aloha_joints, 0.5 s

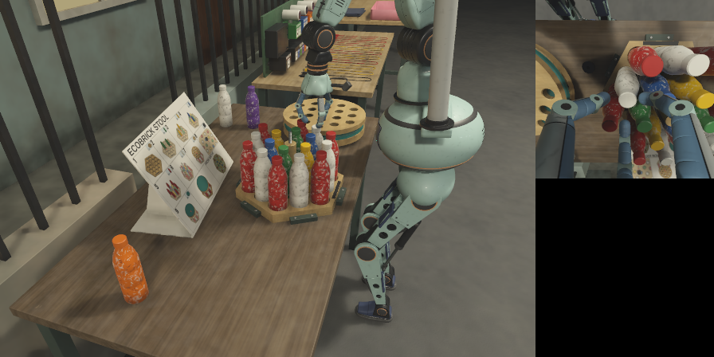R joints -37 13 134 -8 28 -16, 262 204 211, 0 0 -100, 49 87 0, 48, tips 0 -32 147, 27 16 147, -28 16 147. Torso joints 298. Base. Camera -1 1325 724, 30 -79 -54, -94 -34 -4
[-0.646, 0.226, 2.343, -0.142, 0.489, -0.288, 0.33, 0.000, -0.032, 0.147, 0.027, 0.016, 0.147, -0.028, 0.016, 0.147, 0.298, 0.000, 0.000, 0.000]

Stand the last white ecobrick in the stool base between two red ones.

[-0.466, 0.224, 2.236, -0.148, 0.571, -0.630, 0.35, 0.000, -0.033, 0.147, 0.028, 0.017, 0.147, -0.029, 0.017, 0.147, 0.298, 0.000, 0.000, 0.000]
